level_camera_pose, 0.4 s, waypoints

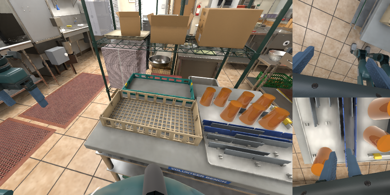R 629 330 251, 0 100 0, 5 0 100, 20. L -413 263 283, 0 100 0, 100 0 -5, 110. Base. Head 3 40. Camera 520, 0 65 76, 100 0 0
R657583313500600500505500600020 L397566321500600500600500495110 B500500500 E500500

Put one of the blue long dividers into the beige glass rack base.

R669595314501600500521500598020
